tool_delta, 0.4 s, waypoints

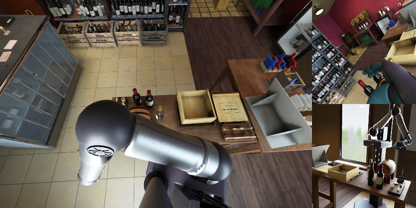R -212 578 205, -36 28 89, 93 1 37, 95, tips 15 -9 124, 24 100 126, 6 102 125, -10 40 67, -21 39 61. Base. Camera 940, 0 90 44, 100 0 0

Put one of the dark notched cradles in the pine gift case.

R513582537488507517461t500522500i500479500m500480500r500500499l500500499 B500500500
